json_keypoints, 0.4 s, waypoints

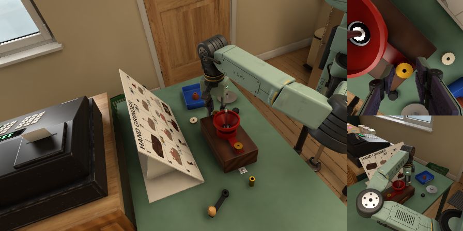R 593 -215 109, 0 0 -100, 52 -85 0, 34. Base. Camera 915 273 672, -23 -69 -69, -87 46 -17
{"arm": {"points": [592.3, -214.9, 229.5, 578.4, -192.1, 109.4, 606.7, -238.0, 109.6]}, "base": [0.0, 0.0, 0.000]}

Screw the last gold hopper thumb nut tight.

{"arm": {"points": [592.4, -213.8, 229.0, 566.6, -206.1, 109.0, 619.0, -221.5, 109.1]}, "base": [0.3, 0.6, 0.000]}
